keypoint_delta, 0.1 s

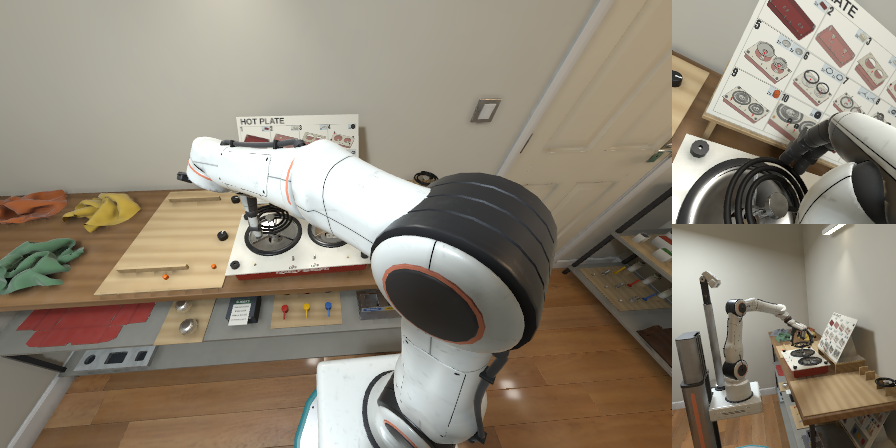R -203 470 502, 0 100 1, 25 -1 97, 119, tips 22 -3 177, 33 137 178, 9 137 178, -14 61 79, -31 59 72. Base. Head -5 45. Camera 621, 0 71 71, 100 0 0

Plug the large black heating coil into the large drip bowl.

R500502501503500514496500485t501514501i499491501m500494500r500500500l501500500 B500500500 E500499
